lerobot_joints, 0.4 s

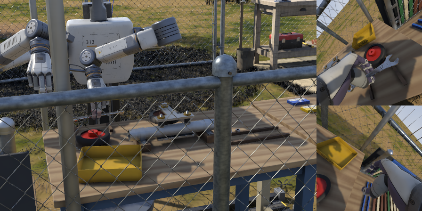R joints 82 44 -57 102 -121 95 -132, 604 -209 221, 0 0 -100, 100 -1 0, 48, tips 15 15 124, 24 78 125, 6 79 125, -10 40 66, -21 39 60. L joints 105 5 -106 119 65 -90 125, 419 -52 74, 0 0 -100, -99 -15 0, 13, tips 16 -32 125, 24 -60 126, 7 -60 125, -10 -43 56, -22 -42 51. Torso joints 594. Base. Camera 2090 -86 651, -94 16 -31, 17 98 -2
{"right_j1.pos": 81.5, "right_j2.pos": 43.6, "right_j3.pos": -56.9, "right_j4.pos": 102.0, "right_j5.pos": -121.0, "right_j6.pos": 94.8, "right_j7.pos": -132.0, "right_grip.pos": 50, "right_thumb_x.pos": 15.1, "right_thumb_y.pos": 15.1, "right_thumb_z.pos": 124.1, "right_index_x.pos": 23.6, "right_index_y.pos": 78.2, "right_index_z.pos": 125.3, "right_middle_x.pos": 6.0, "right_middle_y.pos": 78.8, "right_middle_z.pos": 125.1, "right_ring_x.pos": -10.1, "right_ring_y.pos": 40.0, "right_ring_z.pos": 66.4, "right_little_x.pos": -21.3, "right_little_y.pos": 39.0, "right_little_z.pos": 59.6, "left_j1.pos": 104.9, "left_j2.pos": 5.2, "left_j3.pos": -106.2, "left_j4.pos": 118.9, "left_j5.pos": 64.7, "left_j6.pos": -90.3, "left_j7.pos": 124.8, "left_grip.pos": 13, "left_thumb_x.pos": 16.3, "left_thumb_y.pos": -31.7, "left_thumb_z.pos": 124.5, "left_index_x.pos": 24.0, "left_index_y.pos": -59.7, "left_index_z.pos": 125.9, "left_middle_x.pos": 6.6, "left_middle_y.pos": -59.5, "left_middle_z.pos": 125.5, "left_ring_x.pos": -10.0, "left_ring_y.pos": -43.3, "left_ring_z.pos": 55.8, "left_little_x.pos": -21.9, "left_little_y.pos": -41.8, "left_little_z.pos": 50.9, "t1.pos": 593.8, "forward.pos": 0.0, "left.pos": 0.0, "turn_left.pos": 0.0}

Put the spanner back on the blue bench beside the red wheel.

{"right_j1.pos": 81.6, "right_j2.pos": 43.5, "right_j3.pos": -56.9, "right_j4.pos": 102.0, "right_j5.pos": -121.0, "right_j6.pos": 94.9, "right_j7.pos": -132.0, "right_grip.pos": 51, "right_thumb_x.pos": 15.3, "right_thumb_y.pos": 14.8, "right_thumb_z.pos": 124.2, "right_index_x.pos": 23.6, "right_index_y.pos": 78.4, "right_index_z.pos": 125.3, "right_middle_x.pos": 5.9, "right_middle_y.pos": 78.8, "right_middle_z.pos": 125.1, "right_ring_x.pos": -10.1, "right_ring_y.pos": 40.1, "right_ring_z.pos": 66.6, "right_little_x.pos": -20.6, "right_little_y.pos": 39.1, "right_little_z.pos": 59.7, "left_j1.pos": 99.7, "left_j2.pos": -0.4, "left_j3.pos": -109.8, "left_j4.pos": 117.1, "left_j5.pos": 60.0, "left_j6.pos": -90.8, "left_j7.pos": 129.8, "left_grip.pos": 0, "left_thumb_x.pos": 17.3, "left_thumb_y.pos": -46.7, "left_thumb_z.pos": 119.7, "left_index_x.pos": 22.6, "left_index_y.pos": -51.7, "left_index_z.pos": 123.4, "left_middle_x.pos": 6.1, "left_middle_y.pos": -52.7, "left_middle_z.pos": 122.4, "left_ring_x.pos": -10.3, "left_ring_y.pos": -42.7, "left_ring_z.pos": 56.0, "left_little_x.pos": -21.5, "left_little_y.pos": -41.8, "left_little_z.pos": 50.9, "t1.pos": 593.9, "forward.pos": 0.0, "left.pos": 0.1, "turn_left.pos": 0.0}
